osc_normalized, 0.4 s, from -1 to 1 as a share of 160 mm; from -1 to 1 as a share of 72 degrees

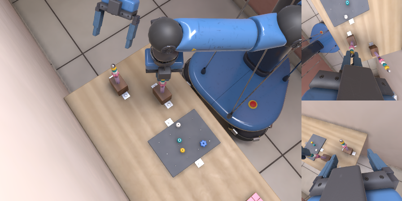R 587 -249 194, 62 30 -72, 43 -90 0, 94. L 551 -66 178, 0 0 -100, 77 -63 0, 12. Base. Camera 795 181 1002, -19 -25 -95, -75 66 -2

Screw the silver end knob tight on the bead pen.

[0.000, 0.000, 0.000, 0.000, 0.000, 0.000, -1.00, -0.002, 0.001, -0.001, 0.005, 0.004, -0.662, 1.00, 0.000, 0.000, 0.000]
